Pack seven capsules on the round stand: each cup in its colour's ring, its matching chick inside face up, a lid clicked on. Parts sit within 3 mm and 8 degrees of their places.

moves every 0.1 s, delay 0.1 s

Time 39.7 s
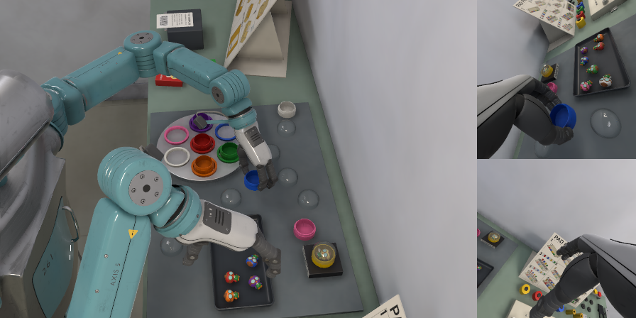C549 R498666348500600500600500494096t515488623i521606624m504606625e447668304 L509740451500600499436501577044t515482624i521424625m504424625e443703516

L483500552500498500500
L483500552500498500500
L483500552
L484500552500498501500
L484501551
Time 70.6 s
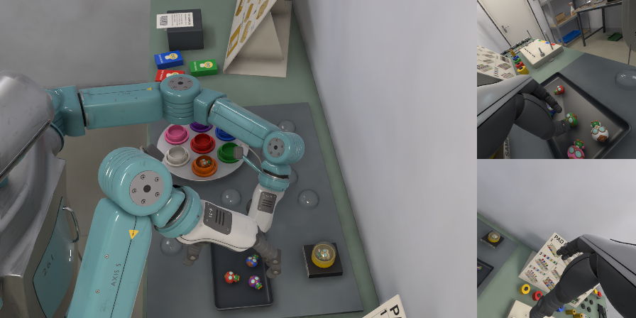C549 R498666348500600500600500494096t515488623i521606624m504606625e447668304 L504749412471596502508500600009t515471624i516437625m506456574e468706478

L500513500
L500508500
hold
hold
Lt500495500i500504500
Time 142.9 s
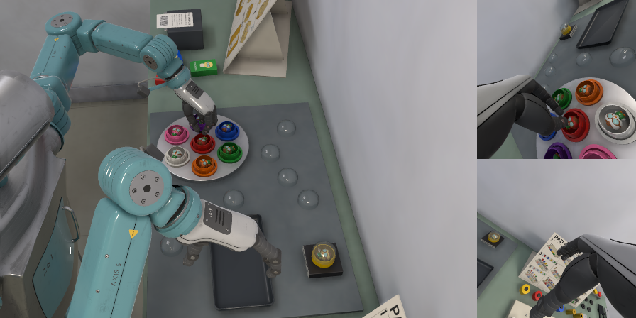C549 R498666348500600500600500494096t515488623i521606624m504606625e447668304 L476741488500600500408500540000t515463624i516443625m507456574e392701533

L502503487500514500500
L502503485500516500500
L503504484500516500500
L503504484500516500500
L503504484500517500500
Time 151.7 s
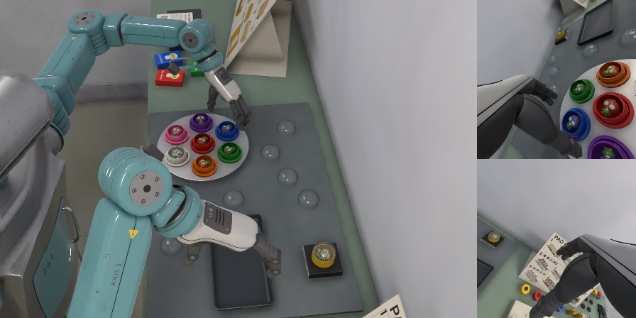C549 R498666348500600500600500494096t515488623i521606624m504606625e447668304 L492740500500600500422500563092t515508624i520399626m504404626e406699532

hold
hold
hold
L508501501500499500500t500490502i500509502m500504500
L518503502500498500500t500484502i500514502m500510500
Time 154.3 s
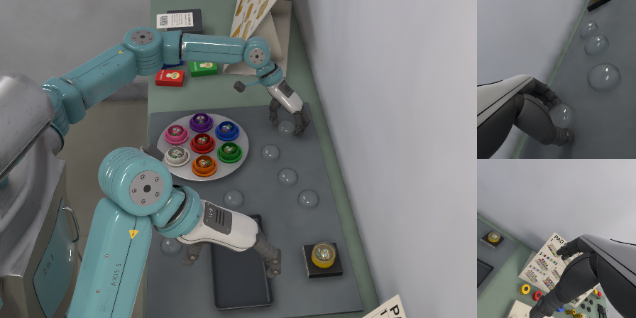C549 R498666348500600500600500494096t515488623i521606624m504606625e447668304 L532754504500600501414500552047t515484625i521422626m504423626e442701517

Lt500494499i500502499
Lt501493499i500504499m500503499
Li500504500m500503500
Lm500504500
Lt500495500
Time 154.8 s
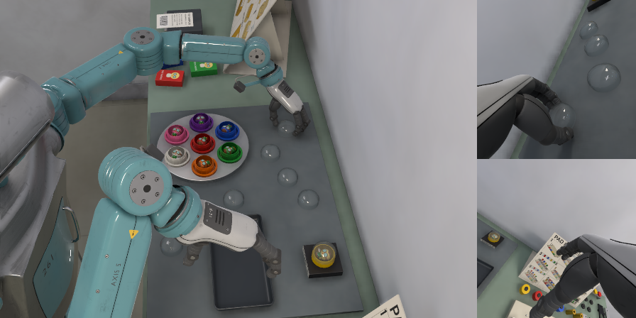C549 R498666348500600500600500494096t515488623i521606624m504606625e447668304 L532754504500600501414500552046t515483624i521422625m504422625e442701517

L499497500
L495493500e494494504
L483488498500502500500e483491512
L471485497499503500500
L462483496499504500500
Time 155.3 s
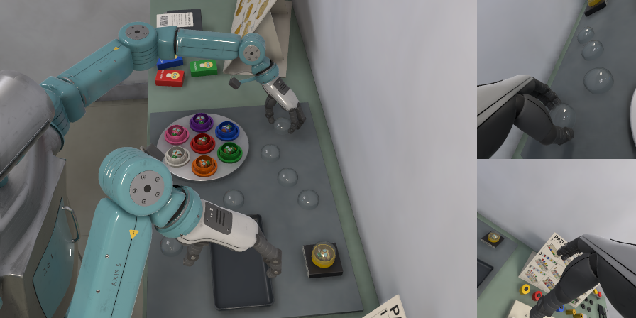C549 R498666348500600500600500494096t515488623i521606624m504606625e447668304 L529752504500600501415500553046t515483625i521423625m504423625e439699519

L457483495500504500500
L455485494500504500500
L455488495499504501500
L456494495499504501500
L458500495500504501500
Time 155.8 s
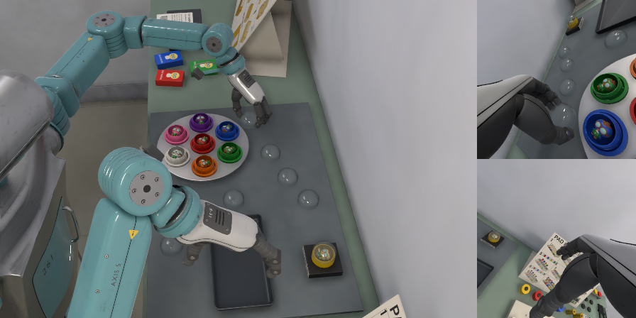C549 R498666348500600500600500494096t515488623i521606624m504606625e447668304 L505743501500600500419500559045t515483625i521423625m504423625e419698529

L467502496500504501500
L478503498
L490502499
L497501499
hold
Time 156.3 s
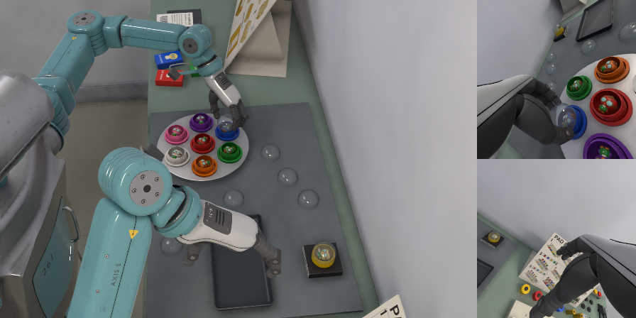C549 R498666348500600500600500494096t515488623i521606624m504606625e447668304 L492744500500600500422500562046t515483625i521423625m504423625e406700533

hold
L500503500500501500500
L500506500
L500506500
L500504500
L500502500t499493499
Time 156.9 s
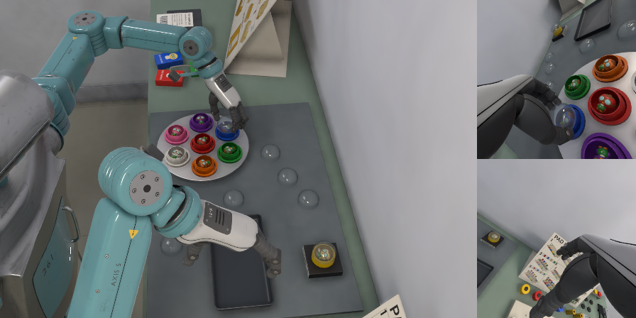C549 R498666348500600500600500494096t515488623i521606624m504606625e447668304 L492746500500600500422500563046t515483625i521423625m504423625e406700533

L500502500
L500502500
L500502500
hold
hold
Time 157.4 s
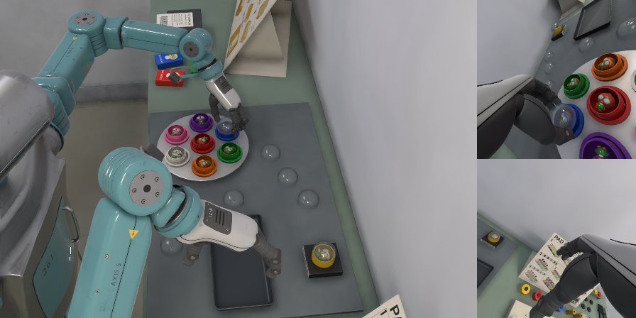C549 R498666348500600500600500494096t515488623i521606624m504606625e447668304 L492747499500600500422500563046t514483624i521423625m504423625e406700533

hold
L500501500t501489498i499506499m500504499
L500502500t502482497i499511499m500506499
L500504500t502482496i499511498m500507498
L500506500t501481496i500512498m500508498
L500509501500500500500
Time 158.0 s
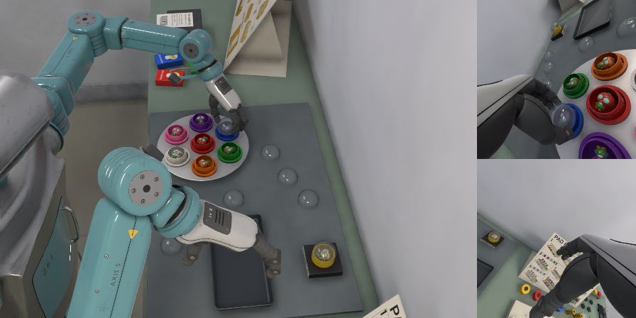C549 R498666348500600500600500494096t515488623i521606624m504606625e447668304 L492748499500600500422500563044t515482624i521423625m504423625e406700533

L500510501m501507499
L500510501
hold
hold
hold
L500504501
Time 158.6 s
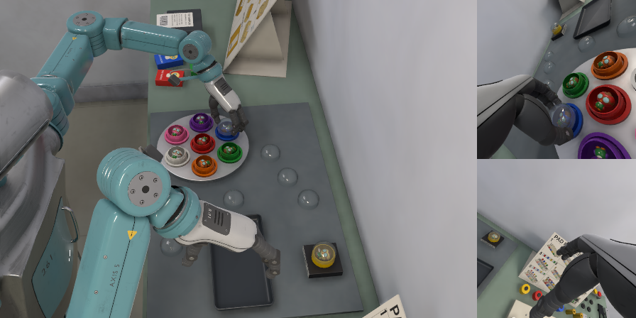C549 R497666348500600500600500494096t515488623i521606624m504606625e447668304 L492748499501600500422501563044t515483624i522424625m504424625e406700533

L500500500t501485498i499508499m500505499
L500500500t500495500i500503500m500502500
Lt500501500i500499500m500499500
Lt500501500i500499500
Lt500501500i500498500m500498500
Lt500502500i500498500m500498500
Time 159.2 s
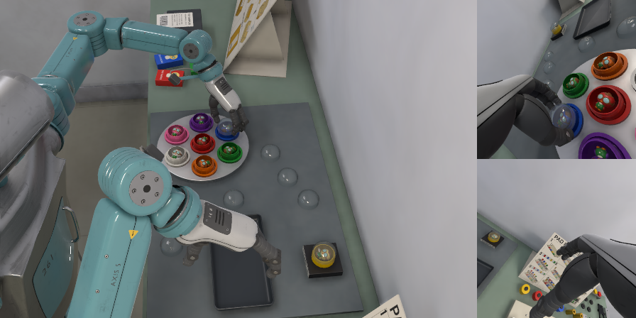C549 R498666348500600500600500494096t515488623i521606624m504606625e447668304 L492748499500600500422500563048t515485624i522422625m504422625e406700533

Lt500504500i500496500m500496500
hold
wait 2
L500499500
L500495500
L500490500i499499500
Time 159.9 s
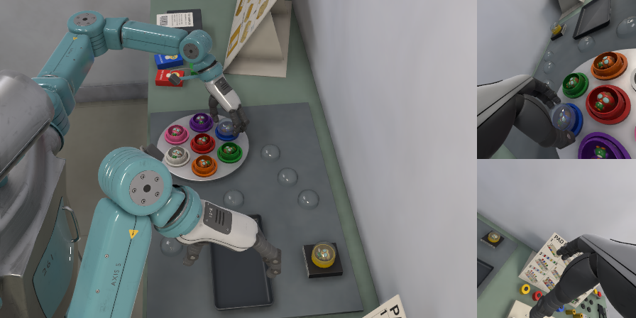C549 R498666348500600500600500494096t515488623i521606624m504606625e447668304 L492748499500600500422500563056t514489624i522418625m504418625e406700533

L500484500
L501480500t501502500i500498500m500497500
L506481496i500498500
L513486492i500498500
L523493486t500501500
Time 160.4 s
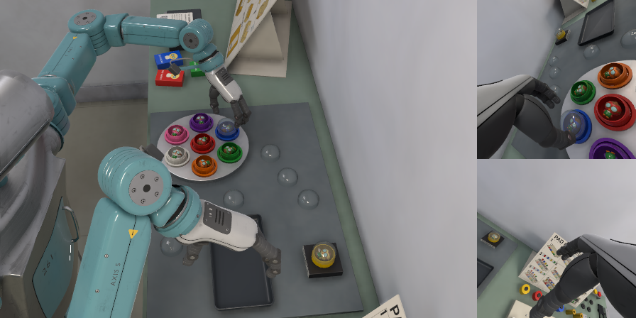C549 R498666348500600500600500494096t515488623i521606624m504606625e447668304 L493740499500600500422500563059t515490624i521417625m504416625e407699532

L531499481
L535505477e535493490
L536509477
L536513478
L534518478
